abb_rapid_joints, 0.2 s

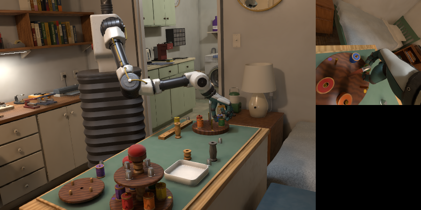R joints 6 35 91 38 -58 -1, 487 -415 71, 1 2 -100, 100 3 1, 36, tips 15 21 125, 23 72 126, 6 72 126, -10 40 66, -21 39 60. Torso joints 446. Base. Camera 17 -1673 479, 13 96 -24, 99 -15 -7
MoveAbsJ [5.8,35.4,91.0,38.1,-58.4,-1.3], vmax, fine, tool0;
g_MoveTo 36.0;
Set_thumb [14.6,21.3,124.6];
Set_index [23.5,72.1,125.6];
Set_middle [5.9,72.5,125.9];
Set_ring [-9.9,40.4,65.9];
Set_little [-21.5,39.0,59.6];
Set_torso [445.6];
Set_base [0.0,0.0,0.0];

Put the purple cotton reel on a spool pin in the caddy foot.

MoveAbsJ [5.5,37.6,94.3,39.0,-60.7,1.2], vmax, fine, tool0;
g_MoveTo 37.9;
Set_thumb [14.8,20.9,124.7];
Set_index [23.5,73.1,125.6];
Set_middle [5.9,73.2,125.9];
Set_ring [-10.0,40.2,65.4];
Set_little [-21.3,38.7,59.8];
Set_base [0.0,0.1,0.0];
